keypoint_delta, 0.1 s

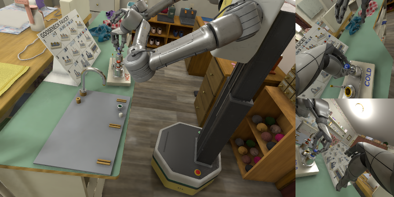R -132 448 1217, -40 79 -47, -52 -62 -59, 104, tips 9 -10 133, 25 112 135, 6 113 135, -11 113 131. L -111 506 1024, 0 100 0, 76 0 -66, 14, tips 16 -36 135, 26 -68 135, 7 -64 135, -11 -46 61. Base. Camera 1479, 8 66 75, 99 -12 0

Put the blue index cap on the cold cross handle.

R500500500t500500500i500500500m500500500r500500500 L500500500498500504505500498t500500500i500499500m500500500r500501501 B500500500
